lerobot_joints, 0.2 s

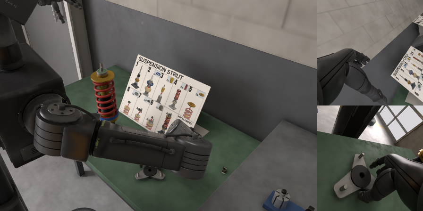R joints 71 41 -108 92 116 -60 -100, 385 -135 26, 0 0 -100, -71 70 0, 39, tips 13 8 104, 17 84 105, 4 34 54, -9 34 91, -17 31 46. L joints 127 107 -95 100 133 -66 -34, 401 451 461, 41 -43 -81, -71 41 -57, 81, tips 13 10 103, 18 -89 104, 3 -90 105, -11 -90 102, -24 -88 86. Torso joints 679. Base. Camera -37 -694 835, 51 63 -59, 78 -63 0
{"right_j1.pos": 71.2, "right_j2.pos": 41.3, "right_j3.pos": -107.7, "right_j4.pos": 92.0, "right_j5.pos": 115.6, "right_j6.pos": -60.4, "right_j7.pos": -99.6, "right_grip.pos": 48, "right_thumb_x.pos": 12.9, "right_thumb_y.pos": 7.6, "right_thumb_z.pos": 104.4, "right_index_x.pos": 17.4, "right_index_y.pos": 83.9, "right_index_z.pos": 105.3, "right_middle_x.pos": 4.3, "right_middle_y.pos": 33.6, "right_middle_z.pos": 54.1, "right_ring_x.pos": -8.7, "right_ring_y.pos": 33.9, "right_ring_z.pos": 90.6, "right_little_x.pos": -17.2, "right_little_y.pos": 31.4, "right_little_z.pos": 45.5, "left_j1.pos": 126.9, "left_j2.pos": 107.2, "left_j3.pos": -95.5, "left_j4.pos": 100.4, "left_j5.pos": 133.1, "left_j6.pos": -65.5, "left_j7.pos": -34.1, "left_grip.pos": 100, "left_thumb_x.pos": 12.6, "left_thumb_y.pos": 10.3, "left_thumb_z.pos": 103.3, "left_index_x.pos": 17.7, "left_index_y.pos": -89.1, "left_index_z.pos": 104.2, "left_middle_x.pos": 3.3, "left_middle_y.pos": -89.5, "left_middle_z.pos": 105.2, "left_ring_x.pos": -10.5, "left_ring_y.pos": -90.1, "left_ring_z.pos": 102.1, "left_little_x.pos": -23.6, "left_little_y.pos": -87.9, "left_little_z.pos": 85.7, "t1.pos": 679.4, "forward.pos": 0.0, "left.pos": 0.0, "turn_left.pos": 0.0}

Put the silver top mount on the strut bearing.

{"right_j1.pos": 69.8, "right_j2.pos": 40.2, "right_j3.pos": -107.5, "right_j4.pos": 89.5, "right_j5.pos": 115.5, "right_j6.pos": -60.1, "right_j7.pos": -101.0, "right_grip.pos": 48, "right_thumb_x.pos": 12.9, "right_thumb_y.pos": 7.7, "right_thumb_z.pos": 104.5, "right_index_x.pos": 17.4, "right_index_y.pos": 83.2, "right_index_z.pos": 105.3, "right_middle_x.pos": 4.3, "right_middle_y.pos": 33.7, "right_middle_z.pos": 54.1, "right_ring_x.pos": -8.7, "right_ring_y.pos": 34.1, "right_ring_z.pos": 90.7, "right_little_x.pos": -17.1, "right_little_y.pos": 31.4, "right_little_z.pos": 45.5, "left_j1.pos": 126.9, "left_j2.pos": 107.2, "left_j3.pos": -95.5, "left_j4.pos": 100.4, "left_j5.pos": 133.2, "left_j6.pos": -65.5, "left_j7.pos": -34.1, "left_grip.pos": 100, "left_thumb_x.pos": 12.6, "left_thumb_y.pos": 10.3, "left_thumb_z.pos": 103.3, "left_index_x.pos": 17.7, "left_index_y.pos": -89.1, "left_index_z.pos": 104.2, "left_middle_x.pos": 3.3, "left_middle_y.pos": -89.5, "left_middle_z.pos": 105.2, "left_ring_x.pos": -10.6, "left_ring_y.pos": -90.1, "left_ring_z.pos": 102.1, "left_little_x.pos": -23.7, "left_little_y.pos": -87.9, "left_little_z.pos": 85.7, "t1.pos": 679.4, "forward.pos": 0.1, "left.pos": 0.1, "turn_left.pos": 0.0}
